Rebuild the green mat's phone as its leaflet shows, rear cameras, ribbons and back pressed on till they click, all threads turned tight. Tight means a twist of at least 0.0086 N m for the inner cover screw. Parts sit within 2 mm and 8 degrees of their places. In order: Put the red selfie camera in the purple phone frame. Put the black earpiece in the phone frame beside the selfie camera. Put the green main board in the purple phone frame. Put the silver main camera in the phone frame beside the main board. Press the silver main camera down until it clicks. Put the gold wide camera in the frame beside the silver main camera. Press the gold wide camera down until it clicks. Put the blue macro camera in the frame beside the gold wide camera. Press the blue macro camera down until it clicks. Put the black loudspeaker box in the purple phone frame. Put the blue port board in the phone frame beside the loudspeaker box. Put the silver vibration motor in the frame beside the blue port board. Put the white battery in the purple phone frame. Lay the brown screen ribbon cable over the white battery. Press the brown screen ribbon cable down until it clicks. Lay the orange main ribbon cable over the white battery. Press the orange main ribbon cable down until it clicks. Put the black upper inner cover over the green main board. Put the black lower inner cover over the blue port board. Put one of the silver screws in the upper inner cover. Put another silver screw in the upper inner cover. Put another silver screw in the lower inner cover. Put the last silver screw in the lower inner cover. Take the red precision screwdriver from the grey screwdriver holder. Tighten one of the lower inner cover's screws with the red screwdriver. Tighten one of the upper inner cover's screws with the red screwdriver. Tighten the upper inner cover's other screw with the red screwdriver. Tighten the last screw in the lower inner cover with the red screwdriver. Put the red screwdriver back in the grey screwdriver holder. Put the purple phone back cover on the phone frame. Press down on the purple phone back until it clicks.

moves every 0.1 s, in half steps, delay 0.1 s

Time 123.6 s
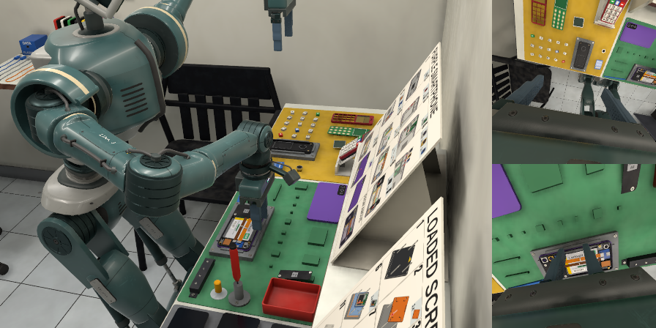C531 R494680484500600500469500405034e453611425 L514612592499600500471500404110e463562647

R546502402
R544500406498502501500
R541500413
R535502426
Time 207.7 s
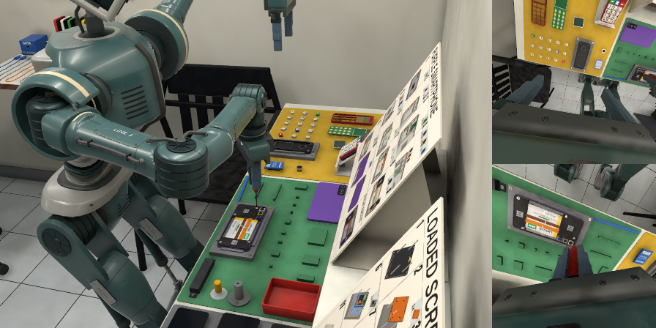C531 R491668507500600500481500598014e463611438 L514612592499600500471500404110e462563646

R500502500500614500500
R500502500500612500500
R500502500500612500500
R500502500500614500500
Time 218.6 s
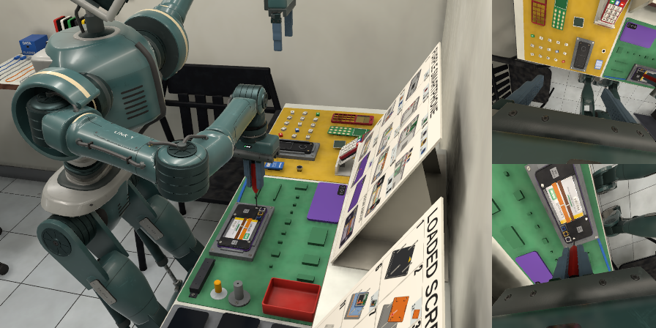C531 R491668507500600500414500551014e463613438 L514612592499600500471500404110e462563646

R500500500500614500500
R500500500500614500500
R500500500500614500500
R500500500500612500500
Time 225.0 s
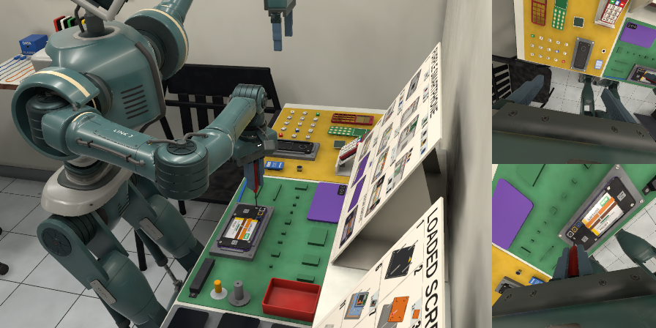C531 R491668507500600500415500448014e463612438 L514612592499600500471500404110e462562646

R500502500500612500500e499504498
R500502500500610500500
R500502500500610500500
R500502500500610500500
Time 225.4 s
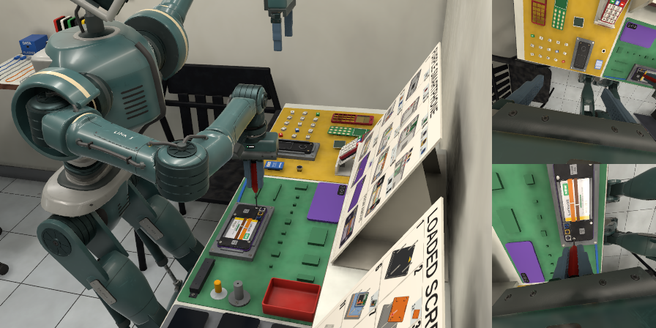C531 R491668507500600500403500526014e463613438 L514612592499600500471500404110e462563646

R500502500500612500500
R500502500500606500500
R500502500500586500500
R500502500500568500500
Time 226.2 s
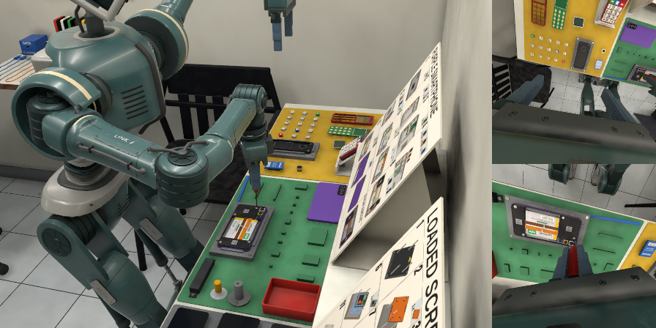C531 R491668507500600500489500599014e462616438 L514612592499600500471500404110e462563646

R500502500500554500500
R500502500500554500500e499500498
R500502500500554500500
R500502500502554499500
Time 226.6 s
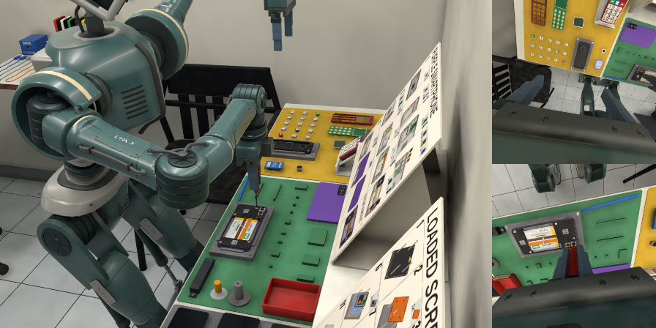C531 R491668507500600499529500596014e462617439 L514612592499600500471500404110e462562646

R500502500500552500500
R500502500501552502500
R500502500501554502500
R500502500500554500500
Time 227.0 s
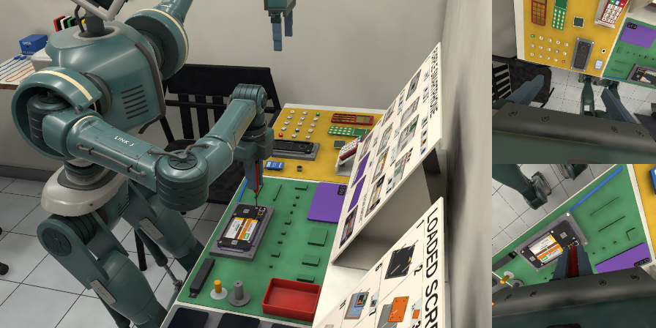C531 R491668507500600500564500577014e462618439 L514612592499600500471500404110e462562646

R500500500500554500500
R500500500500554500500
R500500500500554500500
R500500500500552500500
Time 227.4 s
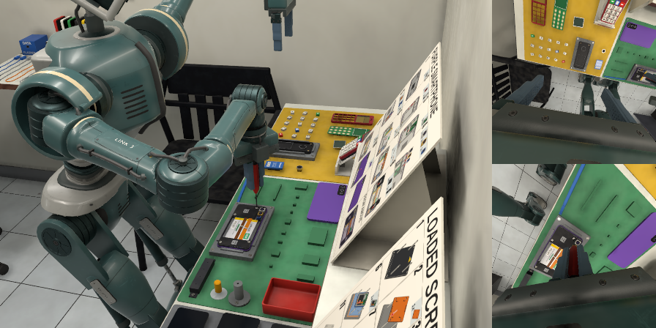C531 R491668507500600500589500546014e462619439 L514612592499600500471500404110e462562646

R500500500500552500500
R500500500500552500500
R500500500500540500500
R500500500500526500500
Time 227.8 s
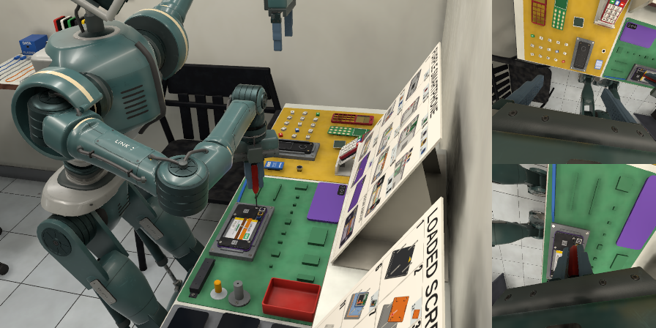C531 R491668507500600500599500510014e462621439 L514612592499600500471500404110e462562646

R500500500500518500500
R500500500500518500500
R500500500500518500500
R500500500500516500500
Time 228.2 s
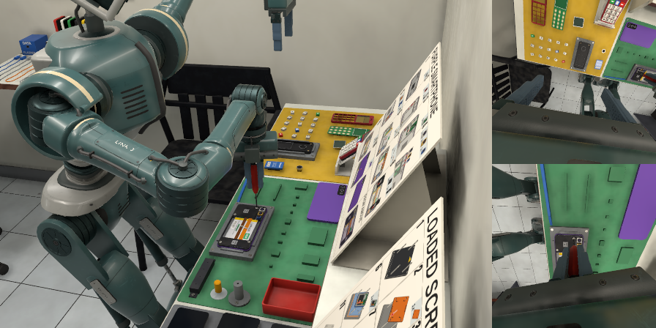C531 R491668507500600500600500496014e462621439 L514612592499600500471500404110e462562646

R500500500500510500500
hold
hold
hold
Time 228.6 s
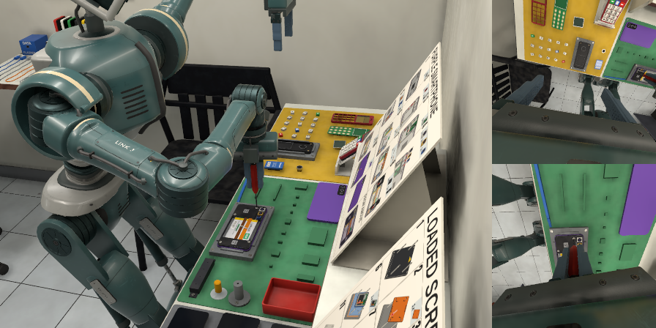C531 R491668507500600500599500490014e462622439 L514612592499600500471500404110e462562646

R500494500
R500488500500492500500
R500488500500454500500
R500496500500412500500
R500500500500392500500
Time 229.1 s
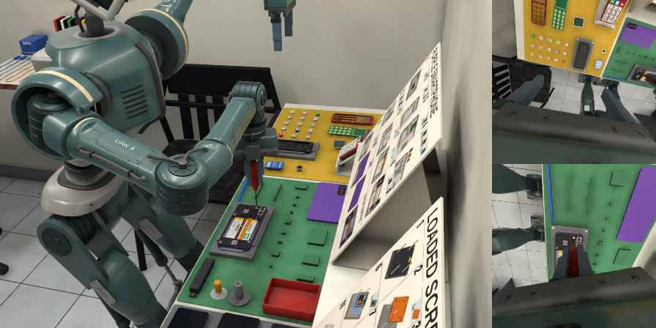C531 R491667507500600500599500513014e462620439 L514612592499600500471500404110e462562646

R500500500500390500500
R500500500500386500500
R500500500500386500500
R500500500500386500500
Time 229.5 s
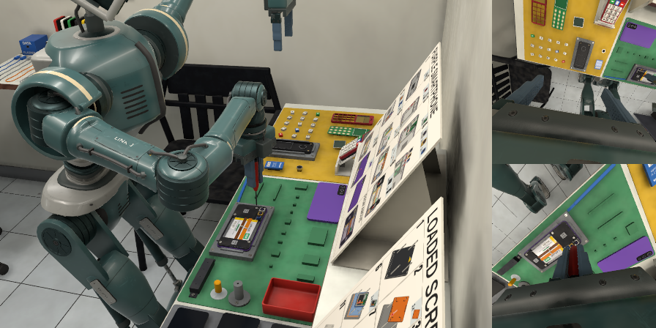C531 R491667507500600500558500582014e462618439 L514612592499600500471500404110e462562646

R500500500500388500500
R500500500500388500500
R500500500500386500500
R500500500502386499500
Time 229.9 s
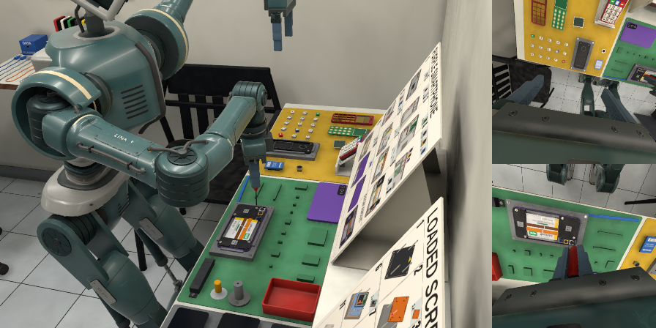C531 R491667507500600500479500598014e462616438 L514612592499600500471500404110e462562646

R500500500502394499500
R500500500500434500500
R500500500500476500500
hold
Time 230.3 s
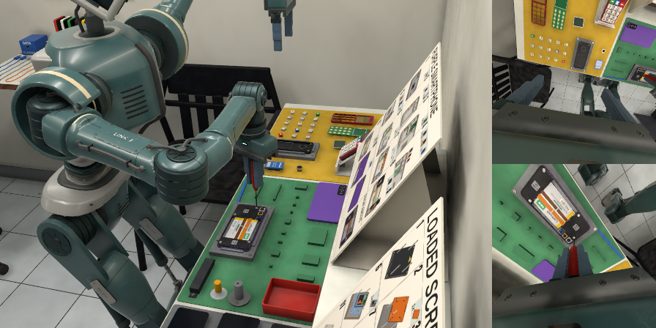C531 R491667507500600500427500568014e462615438 L514612592499600500471500404110e462562646

hold
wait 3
R500504500
R500506500
R500508500
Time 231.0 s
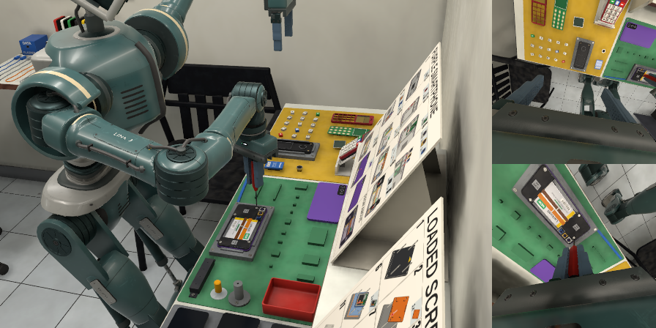C531 R491667507500600500427500568014e462615438 L514612592499600500471500404110e462562646

R500506500
hold
hold
hold
hold
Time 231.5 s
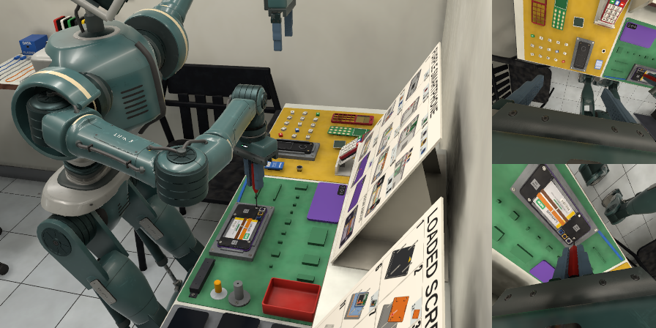C531 R491668507500600500427500568014e462615438 L514612592499600500471500404110e462562646

hold
hold
R500502500
hold
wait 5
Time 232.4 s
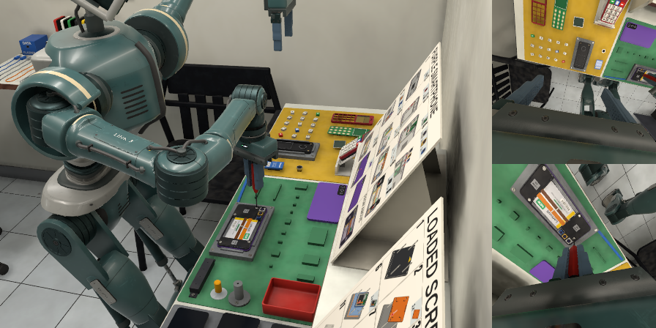C531 R491668507500600500427500568014e462615438 L514612592499600500471500404110e462562646

R500504500
hold
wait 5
R500504500500502500500
R500504500500522500500
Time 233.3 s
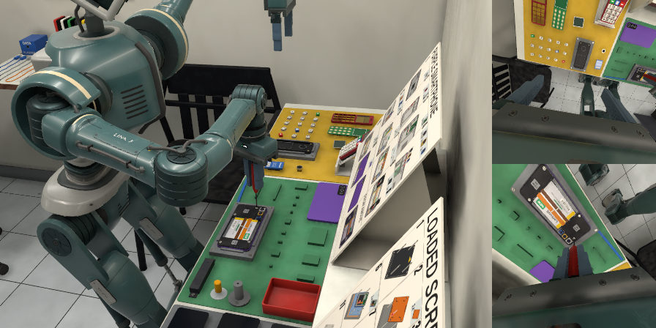C531 R491668507500600500427500568014e462615438 L514612592499600500471500404110e462562646

R500504500500544500500
R500504500501556502500
R500504500501556502500
R500504500500542500500
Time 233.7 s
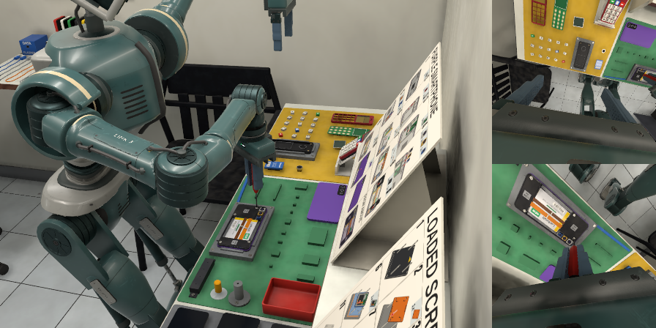C531 R491668507500600500447500585014e462616438 L514612592499600500471500404110e462562646

R500504500500528500500
R500504500500520500500
R500504500500520500500
R500504500500520500500e501498502
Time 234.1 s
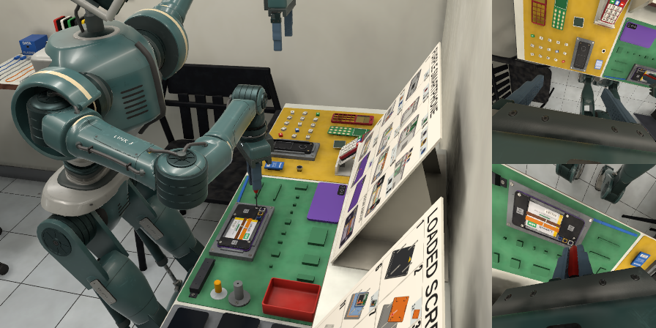C531 R491668507500600500468500595014e462617438 L514612592499600500471500404110e462562646

R500504500500522500500
R500504500500534500500
R500504500500548500500
R500504500501556502500
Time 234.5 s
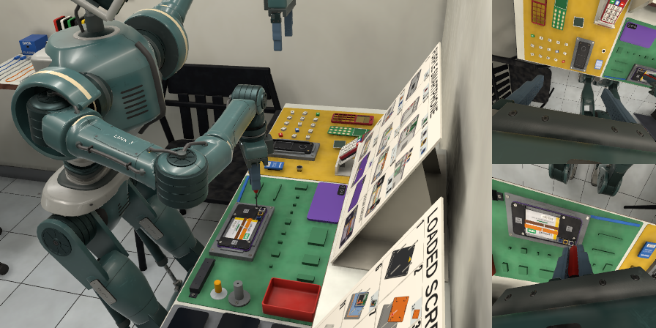C531 R491668507501600500486500599014e462617438 L514612592499600500471500404110e462562646

R500504500501558502500
R500504500500558500500
R500504500500554500500
R500500500500488500500
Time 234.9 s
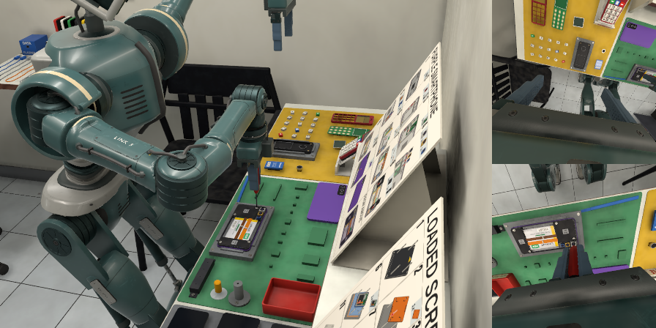C531 R491668507500600500527500596014e462618438 L514612592499600500471500404110e462562646

hold
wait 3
R500502500
R500504500500502500500
R500504500500510500500
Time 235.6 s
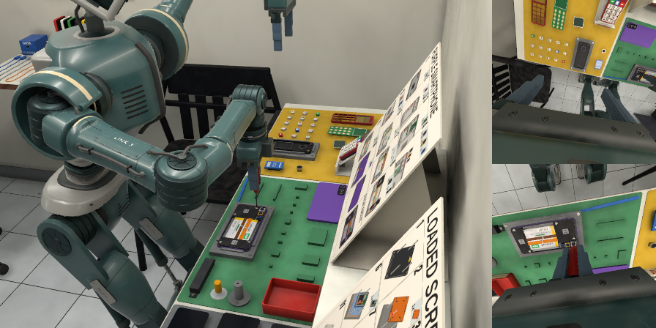C531 R491668507500600500522500598014e462618438 L514612592499600500471500404110e462562646

R500504500500518500500
R500504500500520500500
R500504500500520500500
R500504500500514500500
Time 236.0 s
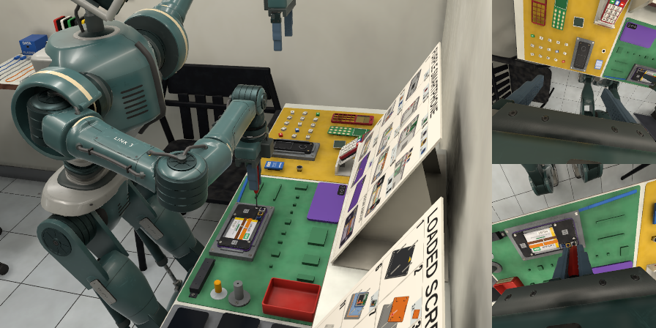C531 R491668507501600500531499595014e462618438 L514612592499600500471500404110e462562646

hold
hold
R500504500500506500500
R500504500500514500500
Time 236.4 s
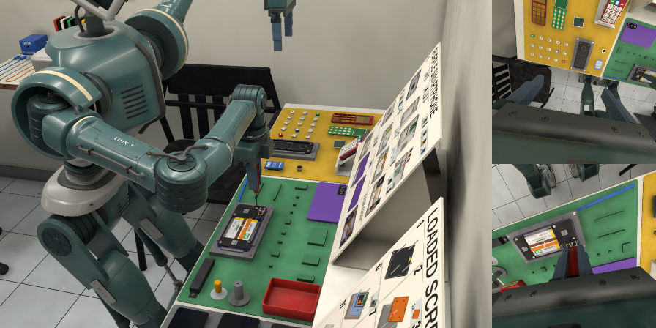C531 R491668507501600500537499593014e462618438 L514612592499600500471500404110e462562646

R500504500501516502500
R500504500501516502500
R500504500500512500500
hold
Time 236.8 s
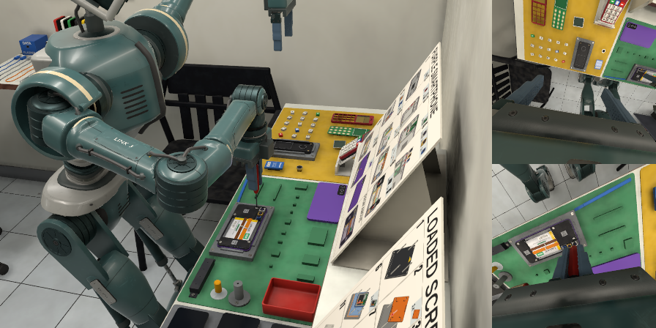C531 R491668507500600501546499589014e462619438 L514612592499600500471500404110e462562646

hold
hold
R500504500500474500500
R500504500500454500500
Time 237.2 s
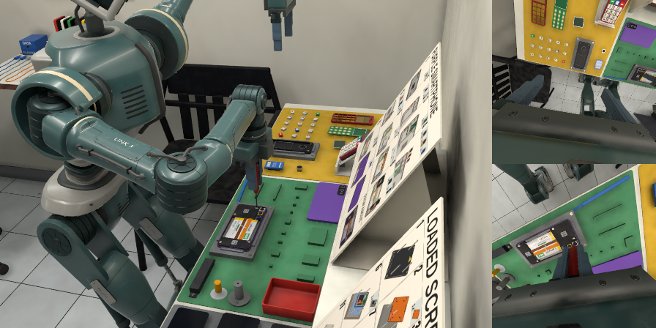C531 R491668507500600500548499588014e462619438 L514612592499600500471500404110e462562646

R500504500500466500500
R500504500500486500500
hold
hold
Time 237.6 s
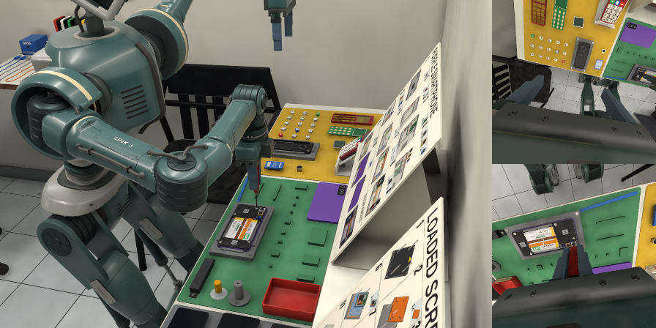C531 R491668507500600500527499596014e462618438 L514612592499600500471500404110e462562646

R499492498
R496484498500494500500
R493484497500458500500
R491492496500420500500
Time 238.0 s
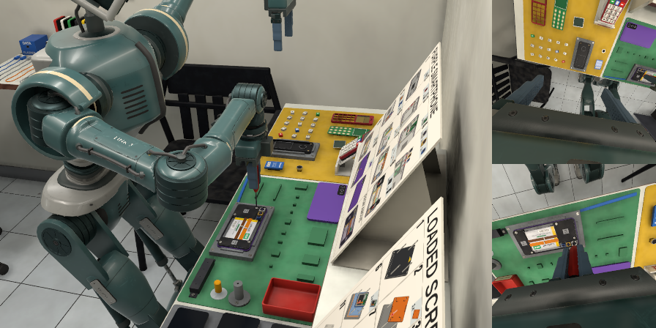C531 R490667506500600501525499597014e462617438 L514612592499600500471500404110e462562646

R488498496500402500500
R488500496500398500500
R488498496502396499500
R490498494502396499500
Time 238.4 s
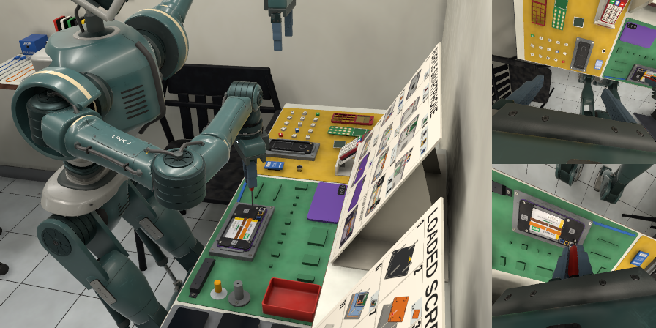C531 R488666506500600500461500592014e461615436 L514612592499600500471500404110e462562646

R490498494500398500500
R489498497500398500500
R488500496500398500500
R488500496500396500500
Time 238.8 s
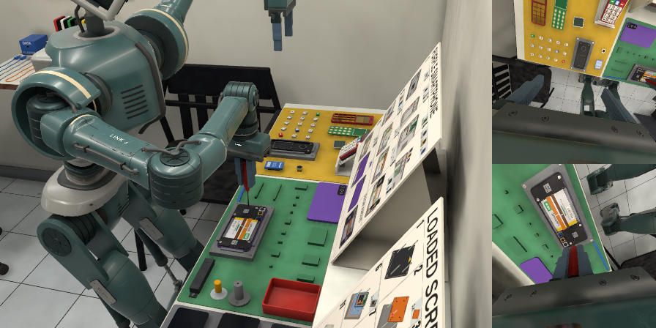C531 R486665505500600501409499540014e460614435 L514612592499600500471500404110e462562646

R490500494500396500500
R491498496502398499500
R491498496502398499500
R491500496500396500500
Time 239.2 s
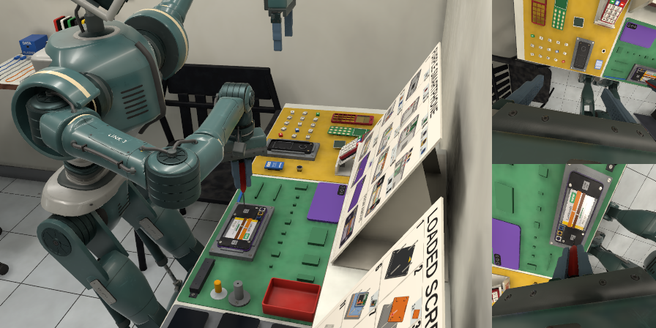C531 R483665504499600501406500467014e459613433 L514612592499600500471500404110e462562646

R493500497500396500500
R493500497500396500500
R492500495500396500500
R491500496499396498500
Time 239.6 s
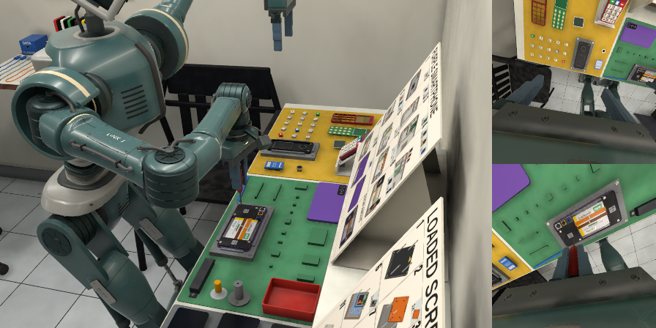C531 R482665503499600501455500411014e459612432 L514612592499600500471500404110e462562646

R491500496499398498500
R493500497500398500500e498490497
R493498497500398500500
R492500498502400499500
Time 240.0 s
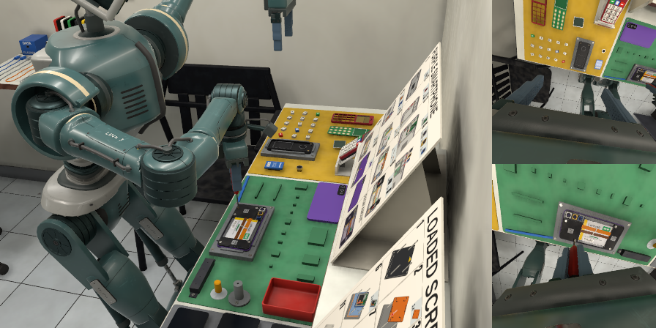C531 R480665502500600500528500404014e458611432 L514612592499600500471500404110e462562646

R491506496500422500500
R492508495500448500500
R495506496500474500500
R497502499500490500500
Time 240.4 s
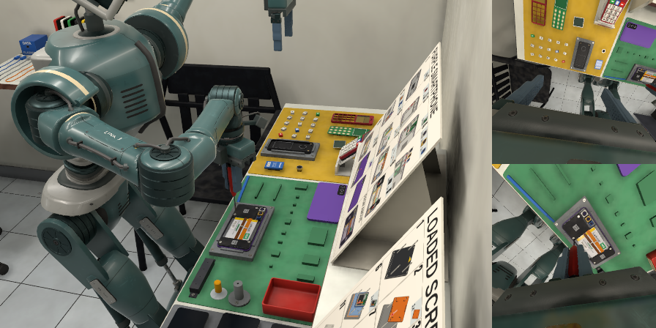C531 R478666502500600500576500435014e457610430 L514612592499600500471500404110e462562646

hold
hold
hold
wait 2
R500502500500498500500
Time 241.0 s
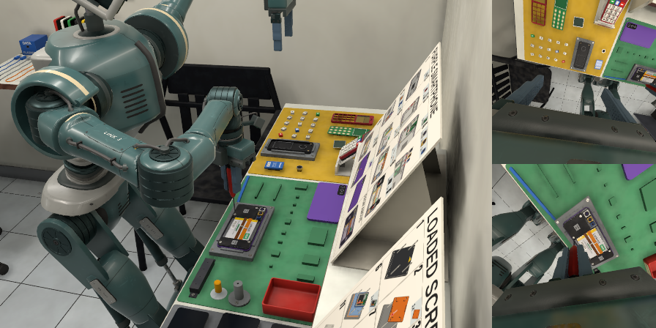C531 R478666502500600500579500438014e457610430 L514612592499600500471500404110e462562646

R500502500500494500500
R500504500500488500500
R500506500500486500500
R498506501500486500500
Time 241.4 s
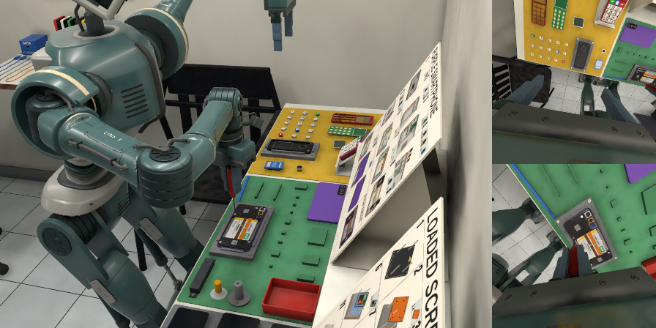C531 R478667502500600500582500443014e457610430 L514612592499600500471500404110e462562646

R498504501500486500500
R500504500500488500500
R500504500500490500500
hold
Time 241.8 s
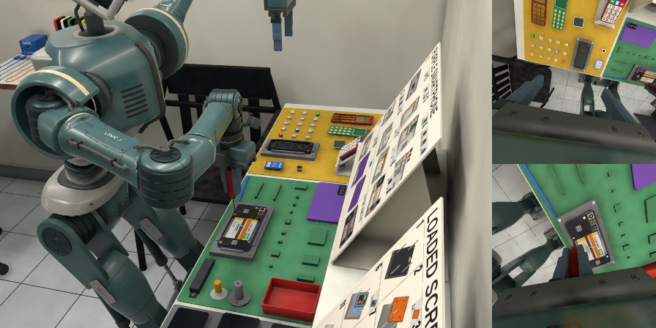C531 R478668502500600500587500451014e457611430 L514612592499600500471500404110e462562646

R500502500500504500500
R500504500500544500500
R500504500500588500500
R500504500500610500500
